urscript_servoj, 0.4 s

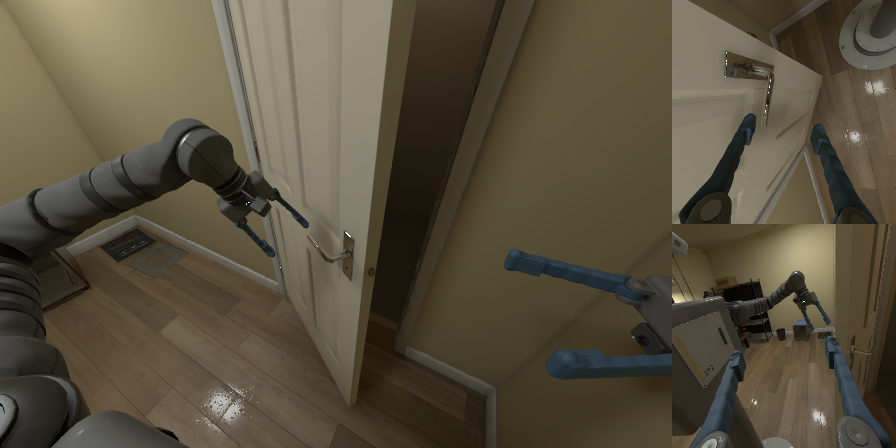R joints 23 24 17 133 -95 110 -57, 330 -140 1201, -7 99 -8, 100 6 -2, 124. L joints 74 73 -56 126 -116 97 -106, 468 276 1079, 33 -31 -89, -70 56 -46, 87. Camera 102 28 1440, 75 25 -61, 32 -95 0
servoj([0.3970, 0.4255, 0.2946, 2.3148, -1.6580, 1.9283, -0.9979]) # right
rq_move(0) # right
servoj([1.2837, 1.2823, -0.9731, 2.2026, -2.0311, 1.6906, -1.8572]) # left
rq_move(77) # left

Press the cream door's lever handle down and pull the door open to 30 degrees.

servoj([1.2885, 1.2975, -0.9693, 2.2099, -2.0208, 1.7013, -1.8663]) # left
rq_move(1) # left
